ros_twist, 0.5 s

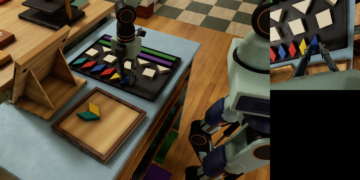R 458 -39 37, 1 0 -100, -96 27 -1, 31. Base. Camera 253 678 689, 17 -70 -70, -97 -23 0

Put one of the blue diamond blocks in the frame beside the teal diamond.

twist: {linear: {x: 0.004, y: 0.017, z: 0.053}, angular: {x: 0.00, y: 0.00, z: -0.02}}
gripper: {position: 0.026}
cmd_vel: {linear: {x: 0.000, y: 0.000}, angular: {z: 0.000}}
